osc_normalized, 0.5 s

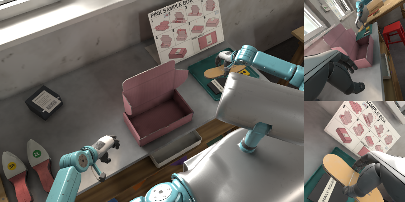R 533 -391 884, 1 0 -100, 98 -18 1, 54, tips 15 12 124, 21 81 125, 4 82 125. L 389 268 935, 2 -19 -98, -56 81 -17, 40, tips 15 -19 124, 21 -74 125, 4 -75 125. Base. Camera -69 365 1931, 49 -29 -82, -51 -86 0

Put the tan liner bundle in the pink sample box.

[-0.398, 0.706, 0.094, -0.008, 0.000, -0.237, 0.18, 0.000, 0.000, 0.000, 0.000, 0.000, 0.000, 0.000, 0.000, 0.000, 0.000, 0.000, 0.000, 0.000, 0.000, 0.000, 0.16, 0.000, 0.000, 0.000, 0.000, 0.000, 0.000, 0.000, 0.000, 0.000, 0.000, 0.000, 0.000]
